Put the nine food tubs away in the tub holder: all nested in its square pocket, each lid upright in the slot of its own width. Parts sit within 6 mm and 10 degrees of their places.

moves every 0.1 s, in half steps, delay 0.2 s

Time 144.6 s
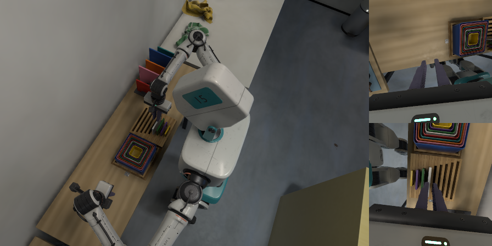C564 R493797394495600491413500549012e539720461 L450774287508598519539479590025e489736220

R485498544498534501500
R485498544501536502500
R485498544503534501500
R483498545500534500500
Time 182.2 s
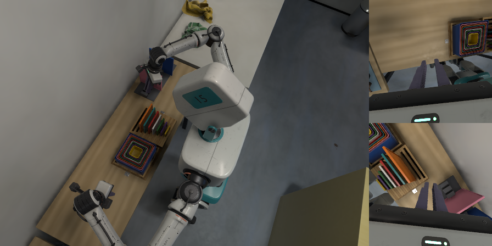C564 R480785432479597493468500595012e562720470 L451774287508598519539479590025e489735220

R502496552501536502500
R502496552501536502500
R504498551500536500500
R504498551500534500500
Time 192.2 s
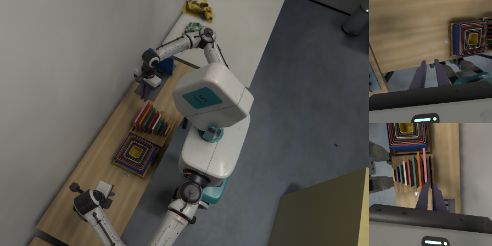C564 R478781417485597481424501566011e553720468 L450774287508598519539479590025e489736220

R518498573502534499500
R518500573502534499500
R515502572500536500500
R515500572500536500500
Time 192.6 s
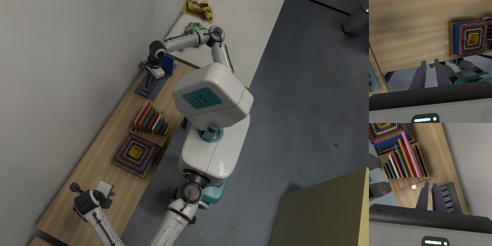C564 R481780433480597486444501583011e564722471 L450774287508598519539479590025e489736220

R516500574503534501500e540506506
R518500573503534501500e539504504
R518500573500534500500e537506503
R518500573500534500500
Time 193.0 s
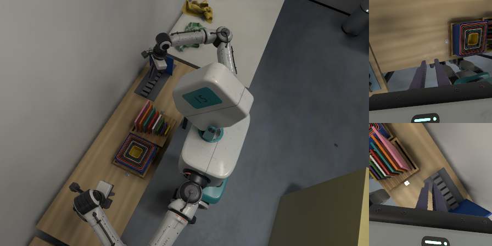C564 R485780450476597492469500595011e574724473 L450774287508598519539479590025e489736220

R516500574502536499500
R516500574502536499500
R518500573500534500500
R518500573501534502500
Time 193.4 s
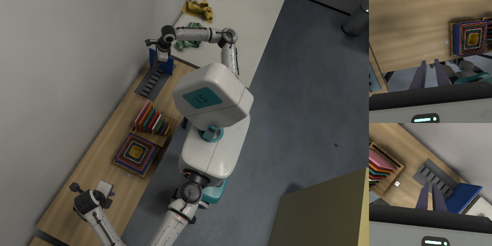C564 R489781466475597499496500600011e580726473 L450774287508598519539479590025e489736220

R518500573503534501500
R518500573502534499500
R517500571500534500500
R516500563500530500500e508496498
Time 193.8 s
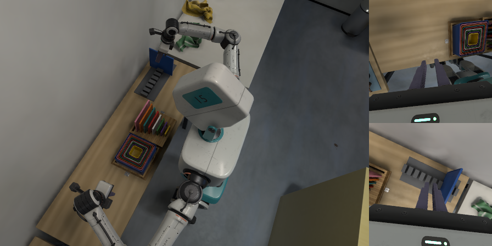C564 R493780483475597506522500597011e584728473 L450774287508598519539479590025e489736220

R515500552502526499505
R509498540503518501500
R507500525500512500500
R504500514500506500500
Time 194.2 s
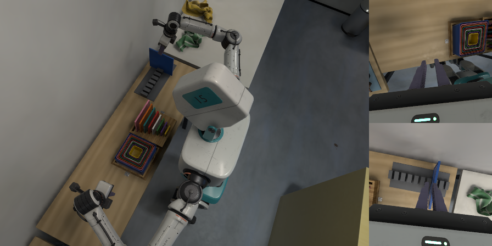C564 R496780495476597510541500591011e585727473 L450774287508598519539479590025e489736220

hold
hold
hold
hold
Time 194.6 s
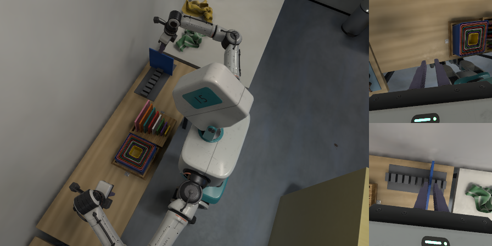C564 R496780496477597511543500590016e585727473 L450774287508598519539479590025e489736220

hold
R500510500
R499522498
R500532500
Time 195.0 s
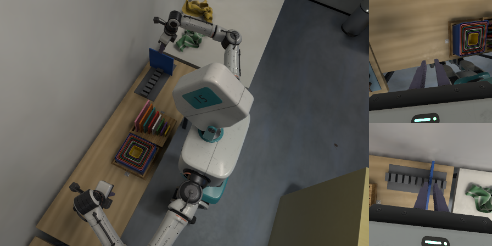C564 R496781496477597511543500590016e585728473 L450774287508598519539479590025e489736220

R500536500
R500532500
R500526500500502500484
R500516500
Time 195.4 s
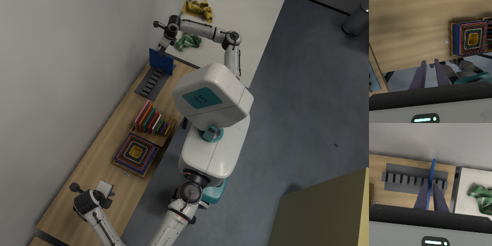C564 R496788496477597511543500590016e585730473 L450774287508598519539479590025e489736220

R500506500
hold
hold
hold
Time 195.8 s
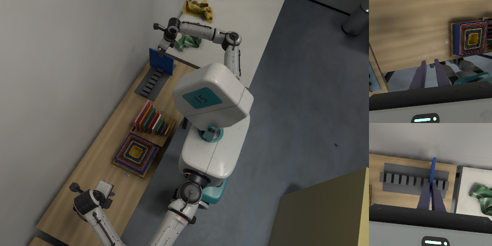C564 R496791496477597511544500590007e585730473 L450774287508598519539479590025e489736220

hold
hold
R500486500
R500468500
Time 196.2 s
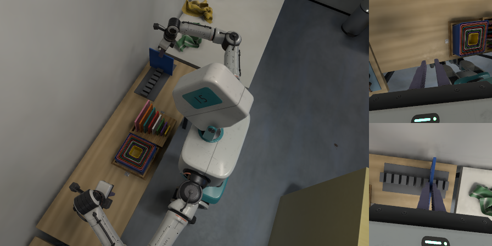C564 R496791496477597511544500590007e585730473 L450774287508598519539479590025e489736220

R500446500
R498430496500498500500
R493416485500492500500e488472497
R490416474500486500500
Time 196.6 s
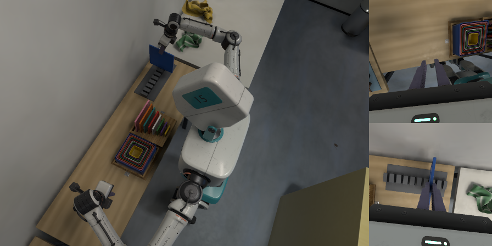C564 R496780496477597511544500590007e584728473 L450774287508598519539479590025e489736220

R486436456500478500500
R482462440500472500500
R480486432500468500500
R478502427500464500500
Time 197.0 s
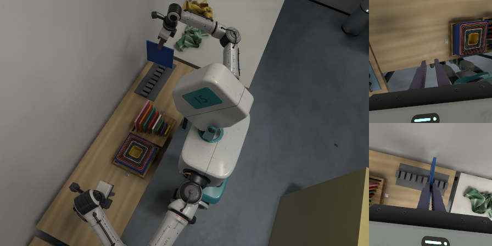C564 R493765487475597507529500596007e581723473 L450774287508598519539479590025e489736220

R478510427498464501500
R478512427498464501500e487494500
R478514427498464501500e484492499
R478512427498464501500e479494498
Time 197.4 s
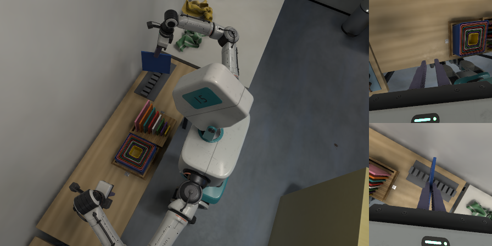C564 R489767470474597500501500600007e578722473 L450774287508598519539479590025e489736220

R479514426500464500500e478496499
R478512427501464502500e475494498
R478512429498464501500
R480514428498464501500
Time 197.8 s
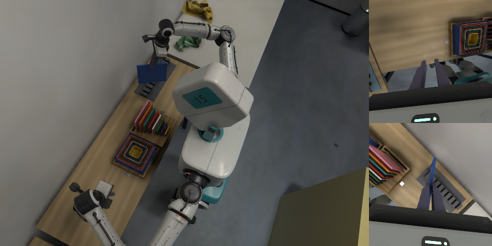C564 R484770454474596493473500596007e573721472 L450774287508598519539479590025e489735220

R478512429498464501500
R479512426498464501500
R479512426500464500500
R480514428501464502500e457492489
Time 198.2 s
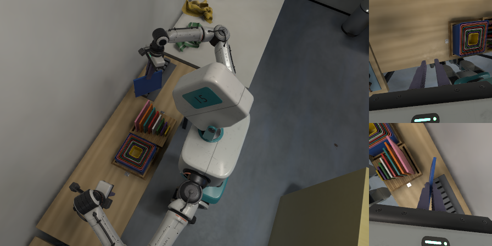C564 R479773437477596485447501585007e565720471 L450774287508598519539479590025e489736220

R480514428499466503500e457492487
R481512430498466501500e451496485
R481512430498464501500e448498482
R481512430498464501500e450502481
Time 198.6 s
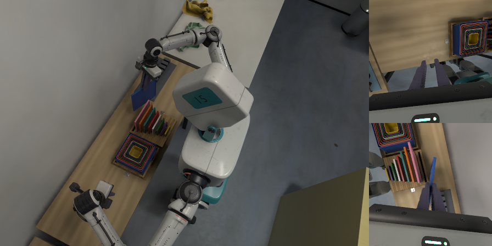C564 R475776421482596480426500567007e554719468 L450774287508598519539479590025e489736220

R482512436500470500500e453498480
R485510448500474500500
R489506461499480503500
R495504474499488503500
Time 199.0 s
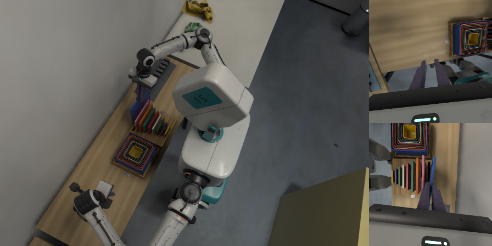C564 R471779407488596476412501547007e543719463 L450774287508598519539479590025e489736220

R497504488500494500500
R498506496
R500506500
R501504502
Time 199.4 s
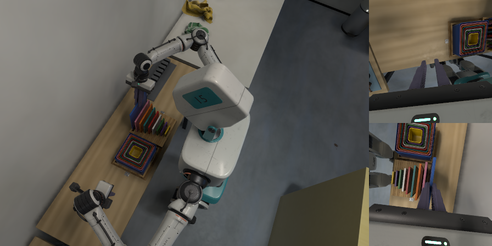C564 R470780403489596475409500542007e540719462 L450774287508598519539479590025e489736220

hold
hold
hold
R499506498
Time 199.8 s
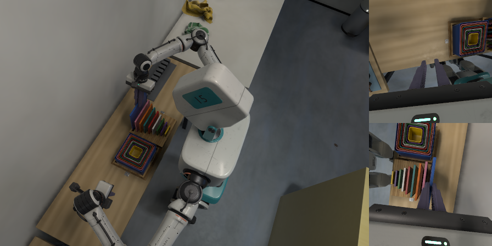C564 R470781404489596475409500542007e540720462 L450774287508598519539479590025e489736220

R498512495
R498514496
R500512500
R501510502
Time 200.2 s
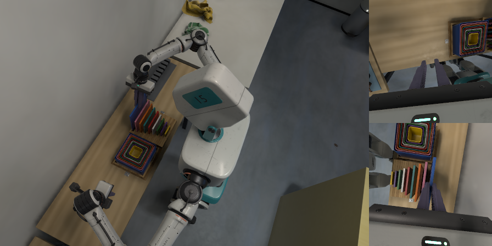C564 R470783403489596475409500542007e540721462 L450774287508598519539479590025e489736220

R502508504
R502508504
R501508502
hold
